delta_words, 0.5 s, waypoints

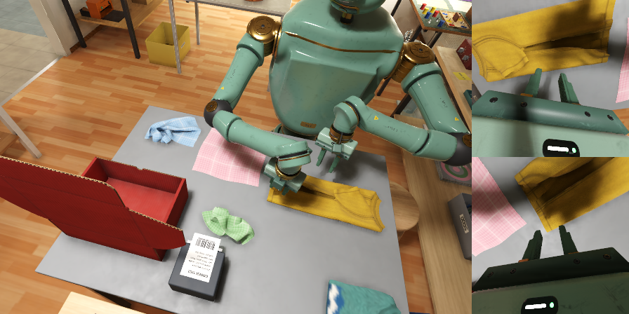R 181 702 434, 3 99 14, 84 5 -55, 34. L 345 682 514, -5 98 -18, -78 7 62, 34. Base. Camera 784, 5 79 62, 100 -6 0

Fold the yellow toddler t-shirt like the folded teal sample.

R right 9 down 40 away 6 tipaway 1 ccw 20 tipright 3 L left 122 down 59 away 27 tipnear 2 ccw 24 tipleft 6 open 1 B500500500
